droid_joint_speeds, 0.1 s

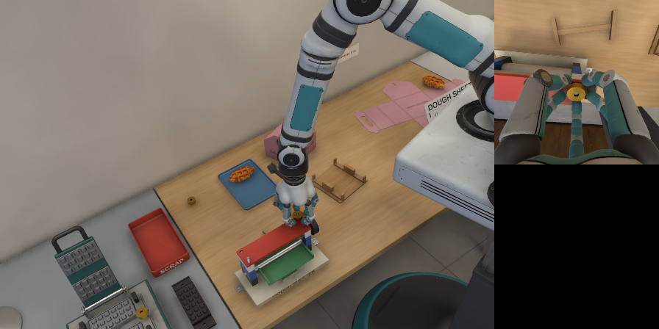R joints -39 48 116 0 16 -170, 397 277 906, 0 0 -100, -88 -48 1, 37, tips 0 -26 147, 25 -8 146, 15 21 146, -16 22 146, -26 -9 147. Torso joints 866. Base. Camera -137 824 1846, 58 -44 -69, -69 -71 -13

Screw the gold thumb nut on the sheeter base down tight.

[0.01, -0.01, 0.02, 0.05, -0.05, 0.02, 0.83, 0.000, 0.036, 0.004, -0.031, 0.011, 0.000, -0.020, -0.025, 0.000, 0.020, -0.025, 0.000, 0.035, 0.010, 0.000, 0.000, 0.000, 0.000, 0.00]
